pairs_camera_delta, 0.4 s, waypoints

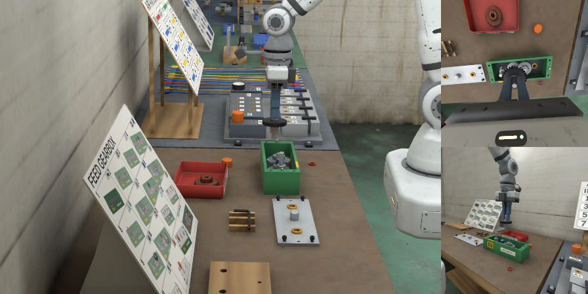R 131 -83 1776, -2 95 32, 2 -32 95, 11. Base. Camera 672, 1 -95 -33

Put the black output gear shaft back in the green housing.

position x=+16 y=+0 z=+76 rotation rx=+0.4 ry=+0.1 rz=-0.2 grip=-11 | base forward=+0 left=+0 turn_left=+0.0
